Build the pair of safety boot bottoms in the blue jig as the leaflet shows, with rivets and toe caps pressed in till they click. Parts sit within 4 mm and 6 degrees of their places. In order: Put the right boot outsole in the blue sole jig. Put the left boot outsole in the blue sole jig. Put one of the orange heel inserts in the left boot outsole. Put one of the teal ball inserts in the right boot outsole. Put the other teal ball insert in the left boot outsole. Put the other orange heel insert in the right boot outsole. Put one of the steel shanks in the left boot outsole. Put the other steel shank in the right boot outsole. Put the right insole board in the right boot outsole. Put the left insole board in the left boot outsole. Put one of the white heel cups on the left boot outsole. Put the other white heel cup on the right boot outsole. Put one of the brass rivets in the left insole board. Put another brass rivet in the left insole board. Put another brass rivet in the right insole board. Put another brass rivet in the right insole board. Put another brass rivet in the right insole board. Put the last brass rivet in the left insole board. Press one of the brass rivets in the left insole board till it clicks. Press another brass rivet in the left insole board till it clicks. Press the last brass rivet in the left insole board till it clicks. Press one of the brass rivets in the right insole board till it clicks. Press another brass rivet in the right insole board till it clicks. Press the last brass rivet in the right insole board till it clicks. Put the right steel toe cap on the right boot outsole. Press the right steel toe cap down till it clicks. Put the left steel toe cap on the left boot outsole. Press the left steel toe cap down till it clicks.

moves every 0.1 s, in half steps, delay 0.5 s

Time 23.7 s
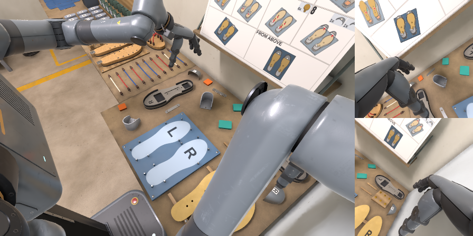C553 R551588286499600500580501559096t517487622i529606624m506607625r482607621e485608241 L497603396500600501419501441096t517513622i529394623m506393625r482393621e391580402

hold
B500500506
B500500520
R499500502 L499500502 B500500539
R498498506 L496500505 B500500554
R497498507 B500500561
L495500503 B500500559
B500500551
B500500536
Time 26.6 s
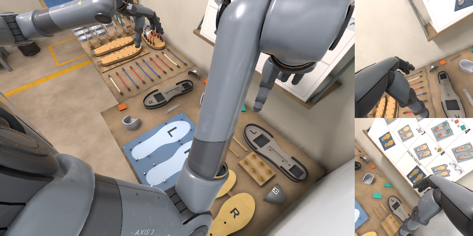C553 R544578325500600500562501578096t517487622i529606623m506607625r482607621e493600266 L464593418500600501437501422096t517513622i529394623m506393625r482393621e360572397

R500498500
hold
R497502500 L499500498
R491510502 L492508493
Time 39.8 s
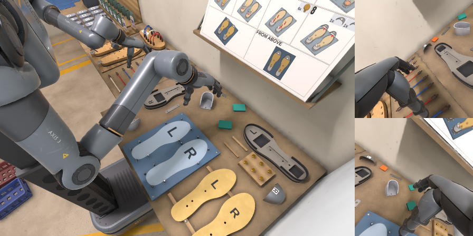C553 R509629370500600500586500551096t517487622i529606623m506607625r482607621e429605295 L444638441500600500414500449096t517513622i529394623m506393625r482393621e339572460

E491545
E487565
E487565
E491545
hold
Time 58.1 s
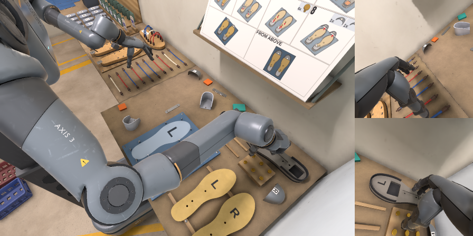C553 R564651324499600500595501531078t517499624i528594625m506594625r487540567e465582274 L444638441500600500414500449096t517513622i529394623m506393625r482393621e339572460

R500516498
hold
R498502498
hold
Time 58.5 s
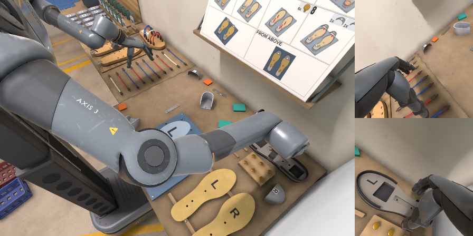C553 R579656324499600500585501553078t517499624i528594625m506594625r487540567e480576287 L444638441500600500414500449096t517513622i529394623m506393625r482393621e339572460

hold
R493506507
R488512517
R486524521
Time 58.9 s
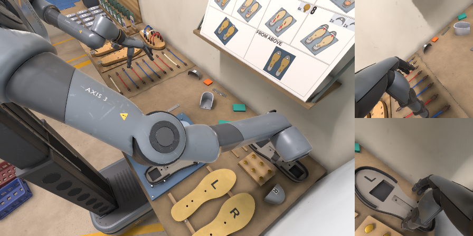C553 R581660324500600500583500556078t517499624i528594625m506594625r487540567e482575293 L444638441500600500414500449096t517513622i529394623m506393625r482393621e339572460

R488532519498502500500
R493532511
R498524504
R500514500
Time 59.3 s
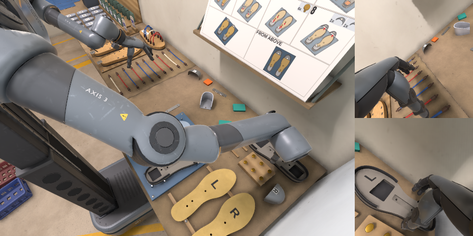C553 R580660325500600500583500555078t517499624i528594625m506594625r487540567e482576293 L444638441500600500414500449096t517513622i529394623m506393625r482393621e339572460

hold
hold
hold
Rt500503500i500497500m500497500
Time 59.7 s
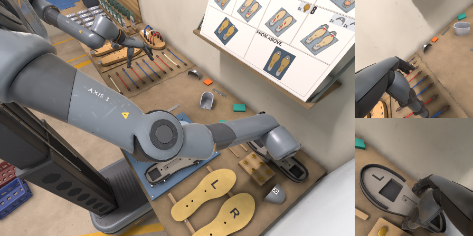C553 R578666328499600499584501555078t517499624i528594625m506594625r487540567e481578297 L444638441500600500414500449096t517513622i529394623m506393625r482393621e339572460

Rt500505500i500495500m500495500
Rt500505500m500495500
Rt500505500i500495500m500495500
Rt500505500i500501500m500495500
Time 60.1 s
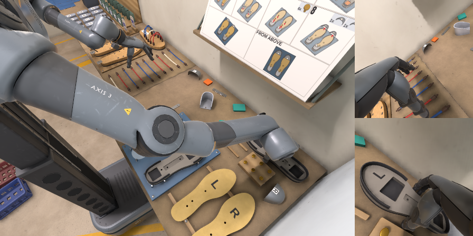C553 R578668328500600499584501555078t517499624i528594625m506594625r487540567e482578299 L444638441500600500414500449096t517513622i529394623m506393625r482393621e339572460

Rt500501500i500501500m500495500
Ri500499500m500499500
Rt501516499i499491500m500493499r500500498
Rt502533496i499483500m500485498r500500497
Rt503545490i498477498m500479495r500500497
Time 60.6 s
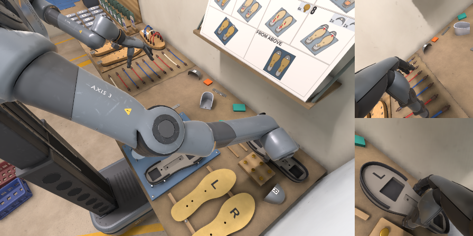C553 R578668328500600499584501555068t517504624i527589625m506589625r487540567e482578299 L444638441500600500414500449096t517513622i529394623m506393625r482393621e339572460

Rr500500497
Rt504545489i498476497m500477494r500500497
Rt505544489r500500497
Rr500500497
hold
